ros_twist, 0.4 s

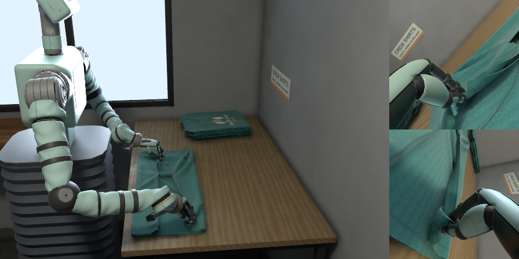R 447 -241 32, 50 0 -87, 22 97 13, 0, tips 12 29 105, 17 42 105, 2 40 106. L 346 230 43, 42 0 -91, -91 0 -42, 0, tips 11 -32 105, 18 -41 105, 3 -41 106. Base. Camera 352 -1413 856, 9 92 -38, 100 -10 0

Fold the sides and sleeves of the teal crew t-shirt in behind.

right_twist: {linear: {x: 0.000, y: 0.000, z: 0.000}, angular: {x: 0.00, y: 0.00, z: 0.00}}
right_gripper: {position: 0.033}
right_thumb: {thumb_x: -0.002, thumb_y: -0.063, thumb_z: 0.010}
right_index: {index_x: 0.002, index_y: 0.063, index_z: 0.007}
right_middle: {middle_x: 0.001, middle_y: 0.056, middle_z: 0.001}
left_twist: {linear: {x: -0.001, y: 0.000, z: -0.001}, angular: {x: 0.00, y: 0.00, z: 0.00}}
left_gripper: {position: 0.034}
left_thumb: {thumb_x: -0.008, thumb_y: 0.100, thumb_z: 0.031}
left_index: {index_x: 0.004, index_y: -0.084, index_z: 0.018}
left_middle: {middle_x: 0.000, middle_y: -0.066, middle_z: 0.008}
cmd_vel: {linear: {x: 0.000, y: 0.000}, angular: {z: 0.000}}
